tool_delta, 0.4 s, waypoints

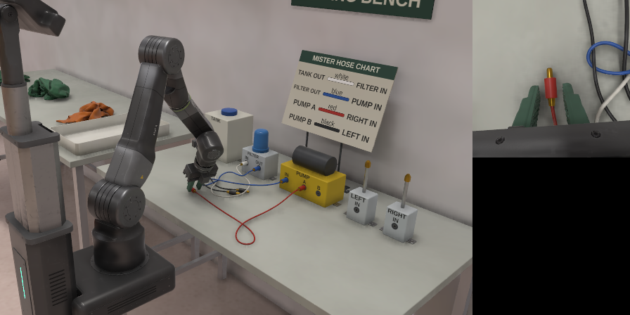R -128 750 1615, -27 86 42, 84 0 55, 28. Base. Camera 774, 1 36 93, 100 -3 0

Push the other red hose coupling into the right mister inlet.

R500500508500500500472 B500500500
